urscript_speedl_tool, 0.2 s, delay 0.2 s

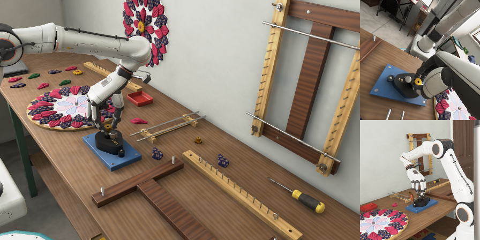R -233 621 1002, 0 100 3, -89 1 -46, 19, tips 22 42 177, 34 83 178, 8 82 178, -14 58 82, -30 58 74. Base. Camera 1524, 3 50 86, 100 -5 0

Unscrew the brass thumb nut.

speedl(in_tool([-0.001, -0.002, 0.000, -0.02, -0.03, -0.63]), a=5)
rq_move(248)
set_thumb([-0.007, 0.002, -0.005])
set_index([0.000, 0.000, 0.000])
set_middle([0.000, 0.000, 0.000])
set_ring([0.000, 0.000, 0.000])
set_little([-0.003, 0.005, -0.003])
set_base([0.000, 0.000, 0.00])
